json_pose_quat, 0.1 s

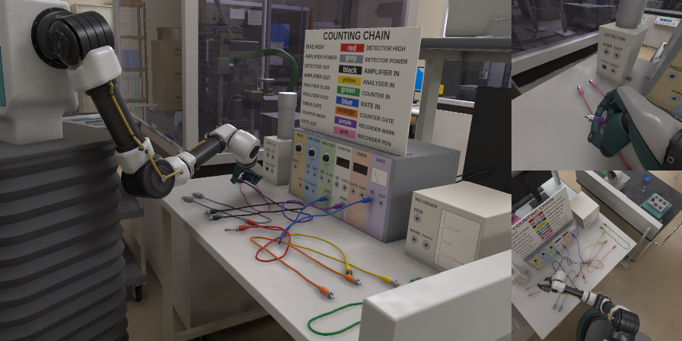R 546 -202 841, 6 53 -85, 99 -11 0, 2, tips 18 35 106, 19 58 108, 7 45 62, -10 43 56, -22 42 51. Base. Camera -551 -1000 1266, 80 53 -27, 56 -83 3
{"arm": {"position": [0.546, -0.202, 0.841], "rotation": [0.184, -0.717, -0.641, -0.205], "gripper": 0.002, "thumb": [0.018, 0.035, 0.106], "index": [0.019, 0.058, 0.108], "middle": [0.007, 0.045, 0.062], "ring": [-0.010, 0.043, 0.056], "little": [-0.022, 0.042, 0.051]}, "base": [0.000, 0.000, 0.000]}

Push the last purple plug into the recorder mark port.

{"arm": {"position": [0.543, -0.218, 0.887], "rotation": [0.192, -0.729, -0.625, -0.203], "gripper": 0.000, "thumb": [0.018, 0.040, 0.103], "index": [0.020, 0.051, 0.105], "ring": [-0.010, 0.044, 0.056]}}
